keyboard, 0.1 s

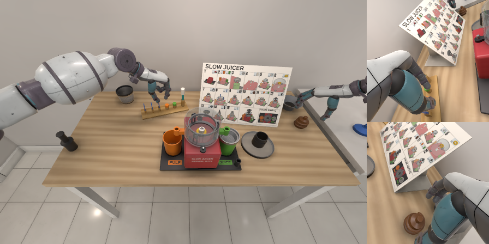R 626 536 558, -1 100 0, -64 -1 77, 95, tips 21 0 153, 34 115 155, 9 116 155. L -105 491 604, 6 100 0, -84 5 -54, 10, tips 21 -35 154, 23 -78 155, 8 -54 93. Base. Head 0 48. Camera 642, 0 74 67, 100 0 0

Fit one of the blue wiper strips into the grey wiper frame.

L> a8 f8 w16 e2 l1 x3 thumb 0 0 1 index -1 -5 1 middle 0 0 2
